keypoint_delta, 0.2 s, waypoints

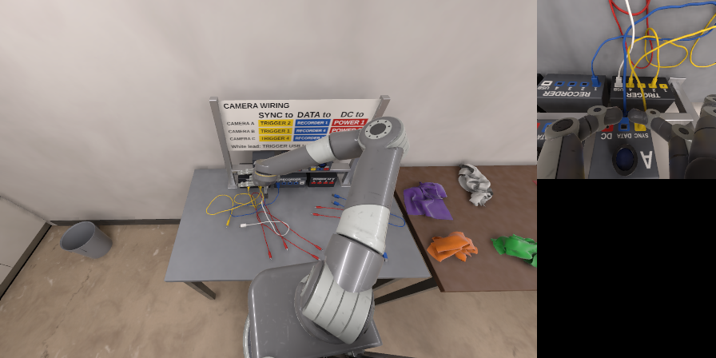R -26 821 643, -7 86 51, -100 -6 -4, 7, tips 0 -18 160, 30 123 159, 0 12 161, -30 126 155. Base. Camera 989, 0 79 62, 100 0 0

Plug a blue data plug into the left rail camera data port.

R493499515502500498517502500t500520486i500500500m500471478r500500500 B500500500
